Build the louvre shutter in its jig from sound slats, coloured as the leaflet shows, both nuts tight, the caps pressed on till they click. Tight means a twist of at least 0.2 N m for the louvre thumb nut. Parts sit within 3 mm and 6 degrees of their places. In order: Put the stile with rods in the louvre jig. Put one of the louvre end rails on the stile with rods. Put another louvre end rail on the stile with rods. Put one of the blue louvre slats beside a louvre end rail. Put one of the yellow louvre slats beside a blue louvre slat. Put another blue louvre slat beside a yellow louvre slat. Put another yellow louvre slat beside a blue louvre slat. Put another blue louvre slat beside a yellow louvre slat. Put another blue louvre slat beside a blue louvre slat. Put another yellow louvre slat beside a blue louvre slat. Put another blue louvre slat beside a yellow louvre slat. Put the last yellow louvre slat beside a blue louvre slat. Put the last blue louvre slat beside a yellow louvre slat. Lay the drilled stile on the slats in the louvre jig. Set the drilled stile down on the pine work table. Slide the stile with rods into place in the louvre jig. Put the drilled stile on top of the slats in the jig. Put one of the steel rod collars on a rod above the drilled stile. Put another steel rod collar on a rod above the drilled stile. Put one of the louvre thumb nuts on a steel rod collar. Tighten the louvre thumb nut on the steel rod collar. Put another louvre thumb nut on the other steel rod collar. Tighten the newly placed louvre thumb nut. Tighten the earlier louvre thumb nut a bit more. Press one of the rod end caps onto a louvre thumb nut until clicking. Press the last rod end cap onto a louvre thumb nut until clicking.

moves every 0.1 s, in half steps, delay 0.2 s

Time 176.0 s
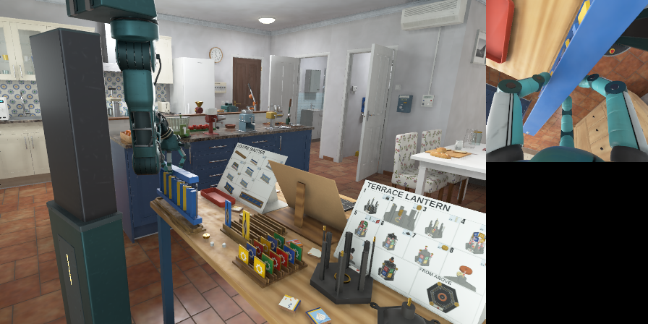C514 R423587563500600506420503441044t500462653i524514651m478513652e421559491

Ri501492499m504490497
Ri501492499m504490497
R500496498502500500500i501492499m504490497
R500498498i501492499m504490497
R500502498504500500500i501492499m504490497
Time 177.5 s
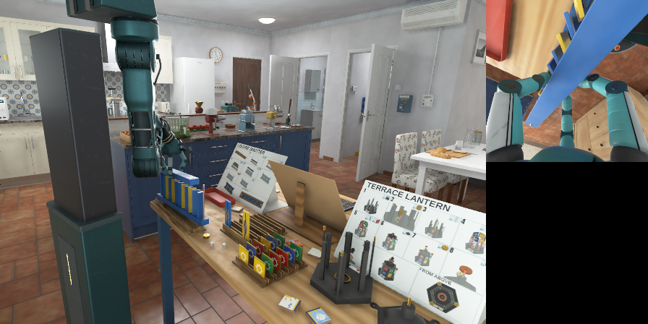C514 R423590563496599511420504440044t500462653i524514650m478513652e422560486

Ri501492499m503490497
Ri501492499m503490497
R500496498502500500500i501492499m503490497
R500496498506498503500i501493499m503490497
R502496498507498505500i501493499m503490497
R504498497511498507500i501493500m503490497
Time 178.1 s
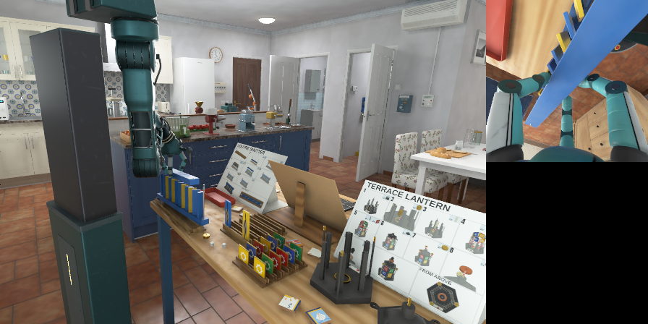C514 R423590563495599512420503440044t500462653i524514650m478513652e422560485

R502500496511498507500i501493500m503490497
R502504498i501493500m503490497
R500508498504500500500i501492499m503490497
R500512498i501492499m503490497
R500512498i501492499m503491497
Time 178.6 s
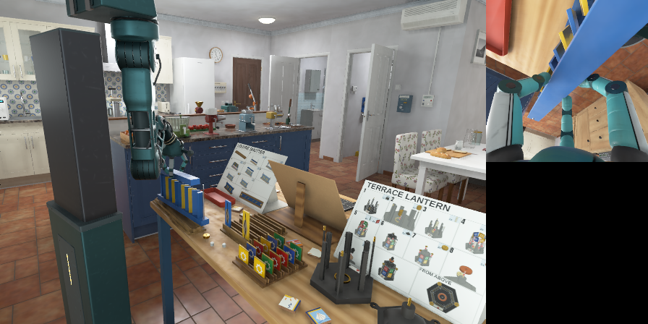C514 R424591563490598518421503439044t500462653i524514650m478513652e423561481

R500510500i500492499m503491497
R500506500i500492499m503491497
R500506500i500492499m503491498
Ri500492499m502491498
Ri500492499m502491498
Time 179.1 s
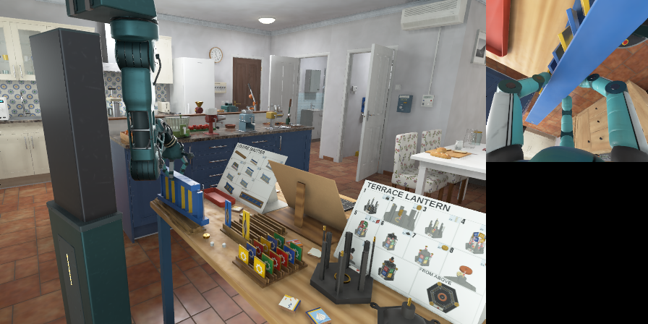C514 R424593563490598519421504439044t500462653i524514651m479512651e423561480

Ri500492499m503491498
R500502500i500492499m503491498
R500512500500500502500i500492499m503491498
R498524500502500502500i500492499m503491498
R500534502502500502500i500492498m502491498
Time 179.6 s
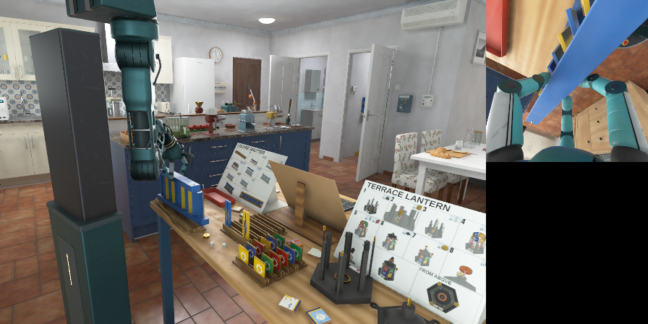C514 R424595563490598519421504439044t500462653i524514651m479512651e423561479

R500534502502498502500i500492498m502491498
R498530500i500492498m502491498
R500530500i501492499m503491498
R502530500i501492500m503491498
R500532498t500514497i493496498m510494496
